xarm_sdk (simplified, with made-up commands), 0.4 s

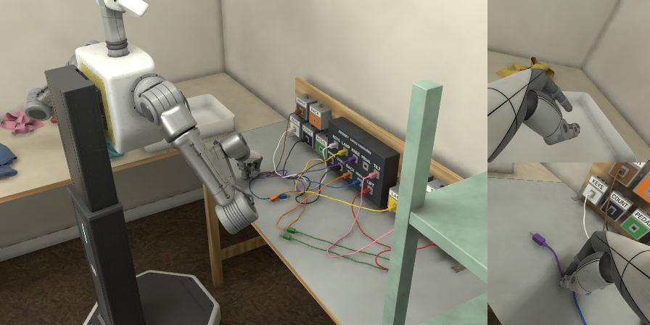R 440 -93 818, -5 13 -99, 96 27 -1, 0, tips 18 45 135, 18 57 136, 7 48 68, -11 47 60. L 381 421 981, 83 -22 -51, -26 -97 0, 13, tips 15 -30 134, 16 -71 135, 7 -47 80, -11 -43 71. Base. Camera -466 -1555 1916, 45 73 -52, 84 -54 -4
right.set_servo_cartesian([439.7, -93.4, 818.4, -179.5, -8.0, 105.6])
right.set_gripper_position(0)
right.move_thumb(17.6, 45.1, 134.7)
right.move_index(18.1, 56.8, 136.1)
right.move_middle(7.2, 48.2, 67.8)
right.move_ring(-10.8, 47.1, 60.1)
left.set_servo_cartesian([380.9, 421.1, 980.7, -179.9, -59.6, -15.0])
left.set_gripper_position(104)
left.move_thumb(15.2, -30.1, 133.9)
left.move_index(16.4, -71.2, 135.3)
left.move_middle(7.0, -46.9, 79.7)
left.move_ring(-11.1, -43.4, 71.4)
base.move(0.0, 0.0, 0.0)

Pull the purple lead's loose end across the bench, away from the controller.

right.set_servo_cartesian([439.6, -93.3, 818.5, -179.5, -8.0, 105.6])
right.set_gripper_position(83)
right.move_thumb(15.5, 30.1, 133.9)
right.move_index(16.7, 70.8, 135.0)
right.move_middle(6.7, 46.5, 78.2)
right.move_ring(-10.7, 42.8, 69.7)
left.set_servo_cartesian([380.9, 421.2, 980.7, -179.9, -59.7, -15.0])
left.set_gripper_position(106)
left.move_thumb(15.5, -30.0, 133.9)
left.move_index(16.7, -70.6, 135.1)
left.move_middle(6.2, -47.1, 79.8)
left.move_ring(-11.1, -43.1, 70.8)
base.move(0.2, 0.0, 0.0)
